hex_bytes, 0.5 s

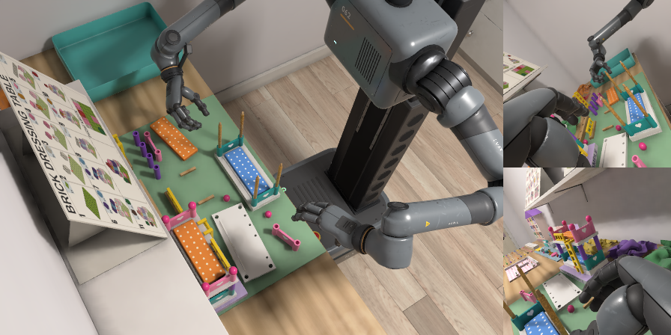R -71 1254 885, 75 53 -39, -43 -4 -90, 34, tips 17 21 124, 26 72 125, 6 72 125, -13 40 67. L 240 1167 522, -27 94 21, 74 34 -58, 96, tips 17 13 122, 29 -106 123, 6 -107 125, -18 -107 121. Base. Camera 1415, 5 86 50, 100 -6 0

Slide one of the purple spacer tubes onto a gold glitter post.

705A7C6CE99A4086DAA59800800800800800800800800800800800800800800800800800800000800800800800800800800800800800800800800800800
